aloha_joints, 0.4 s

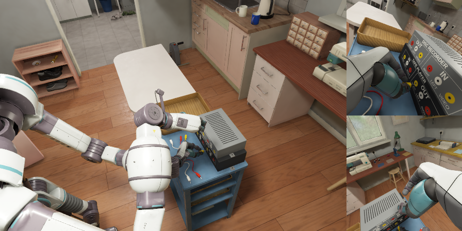R joints 70 38 -56 120 24 -93 119, 726 -74 404, 48 47 -74, 70 -71 0, 12, tips 21 35 153, 23 81 155, 9 54 93. L joints 35 -1 -40 79 -45 -85 147, 781 5 61, 82 -5 -57, -4 -100 4, 0, tips 22 -45 153, 24 -71 155, 9 -56 78. Torso joints 555. Base. Camera 455 -669 1113, 20 68 -71, 93 -35 -7
[0.603, -0.023, -0.698, 1.372, -0.791, -1.483, 2.560, 0.00, 0.022, -0.045, 0.153, 0.024, -0.071, 0.155, 0.009, -0.056, 0.078, 1.218, 0.665, -0.972, 2.096, 0.423, -1.622, 2.074, 0.10, 0.021, 0.035, 0.153, 0.023, 0.081, 0.155, 0.009, 0.054, 0.093, 0.555, 0.000, 0.000, 0.000]

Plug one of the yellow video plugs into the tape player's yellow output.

[0.661, -0.040, -0.749, 1.287, -0.768, -1.589, 2.660, 0.00, 0.025, -0.060, 0.148, 0.026, -0.055, 0.149, 0.009, -0.056, 0.078, 1.216, 0.665, -0.973, 2.095, 0.423, -1.621, 2.074, 0.10, 0.021, 0.035, 0.153, 0.022, 0.081, 0.154, 0.008, 0.054, 0.092, 0.555, 0.000, 0.000, 0.000]
